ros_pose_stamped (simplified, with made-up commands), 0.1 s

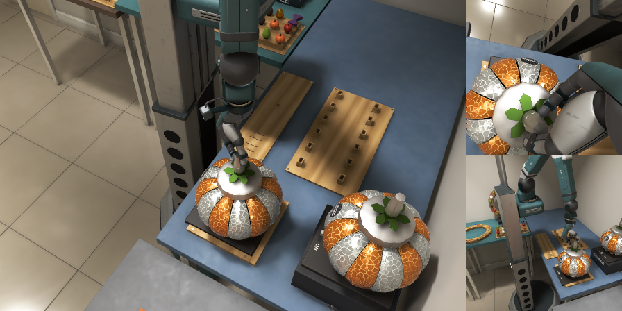R 221 -351 251, 46 -39 -80, -61 52 -60, 15, tips 15 27 124, 15 68 125, 6 45 63. Base. Camera 419 -863 978, -23 56 -79, 92 38 0
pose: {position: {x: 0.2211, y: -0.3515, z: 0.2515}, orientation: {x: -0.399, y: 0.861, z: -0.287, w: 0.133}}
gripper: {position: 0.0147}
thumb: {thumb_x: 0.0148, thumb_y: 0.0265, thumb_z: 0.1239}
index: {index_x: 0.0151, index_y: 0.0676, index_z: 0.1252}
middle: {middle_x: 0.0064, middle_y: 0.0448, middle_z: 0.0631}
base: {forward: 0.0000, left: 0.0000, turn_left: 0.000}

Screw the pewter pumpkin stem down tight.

pose: {position: {x: 0.2220, y: -0.3509, z: 0.2514}, orientation: {x: -0.303, y: 0.899, z: -0.300, w: 0.101}}
gripper: {position: 0.0004}
thumb: {thumb_x: 0.0158, thumb_y: 0.0305, thumb_z: 0.1229}
index: {index_x: 0.0161, index_y: 0.0636, index_z: 0.1242}
